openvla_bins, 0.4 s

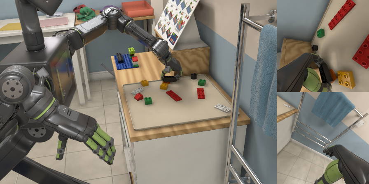R -123 143 681, 6 88 47, 100 -6 -3, 96, tips 15 -12 123, 21 106 124, 4 106 125, -13 107 122, -28 104 102. L 157 -72 1504, -22 59 78, -96 3 -29, 58, tips 15 -11 124, 24 -84 126, 6 -84 125, -10 -40 60, -21 -39 54. Base. Camera 679, -6 -88 -47

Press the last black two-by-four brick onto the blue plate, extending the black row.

128 128 128 128 128 128 255 128 128 128 128 128 128 128 128 128 128 128 128 128 128 128 126 118 123 124 129 126 116 128 128 128 128 128 128 128 128 128 129 127 127 128 127 126 128 128 128
